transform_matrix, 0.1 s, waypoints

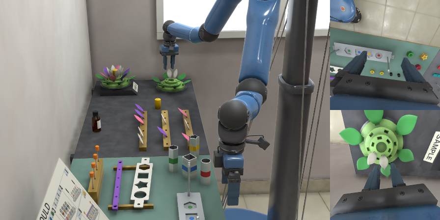R 380 -662 932, 4 -6 -100, 97 26 2, 30. L 255 699 1029, 0 0 -100, 0 100 0, 94. Base. Camera 446 1746 1729, -2 -92 -40, -100 2 -1
right matrix: -0.258 0.965 0.038 0.380 0.964 0.260 -0.059 -0.662 -0.067 0.022 -0.998 0.932; gripper: 0.030
left matrix: -1.000 0.000 -0.001 0.255 0.000 1.000 0.001 0.699 0.001 0.001 -1.000 1.029; gripper: 0.094
base: 0.000 0.000 0.000

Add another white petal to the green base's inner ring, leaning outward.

right matrix: -0.252 0.967 0.035 0.382 0.966 0.254 -0.054 -0.637 -0.061 0.020 -0.998 0.965; gripper: 0.038
left matrix: -1.000 0.000 0.000 0.255 0.000 1.000 0.000 0.699 0.000 0.000 -1.000 1.028
